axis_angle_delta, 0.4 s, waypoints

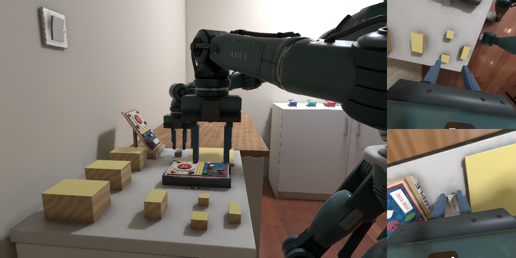R 592 -238 34, 1 0 -100, -100 2 -1, 27. L 449 213 138, 0 0 -100, -100 1 0, 50. Base. Camera 426 710 291, 11 -97 -19, -99 -12 0

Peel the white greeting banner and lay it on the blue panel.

right position: 0.0 0.0 0.0; gripper: 1.0
left position: 0.0 0.0 0.0
base: 0.0 0.0 0.0
